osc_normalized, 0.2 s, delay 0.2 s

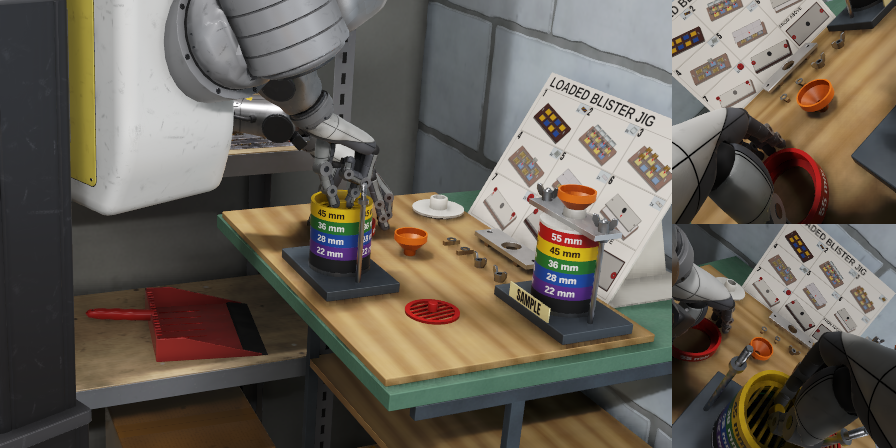R 520 63 138, 1 0 -100, 92 -38 1, 1, tips 16 37 134, 18 61 136, 7 49 67, -11 47 60. L 660 174 37, 0 0 -100, -80 61 0, 104, tips 9 10 133, 25 -112 135, 6 -111 136, -11 -112 132. Base. Camera -668 -1013 685, 69 63 -34, 69 -72 6

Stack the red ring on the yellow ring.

[-0.001, -0.005, 0.004, 0.000, 0.000, 0.000, 0.94, 0.000, 0.000, 0.000, -0.001, 0.013, 0.000, 0.000, 0.000, 0.000, 0.000, 0.000, 0.000, 0.002, 0.000, 0.000, 0.000, 0.000, 0.000, -0.78, 0.004, -0.007, 0.000, 0.000, 0.000, 0.000, 0.000, 0.011, 0.000, 0.000, 0.015, 0.000, 0.000, 0.000, 0.000]
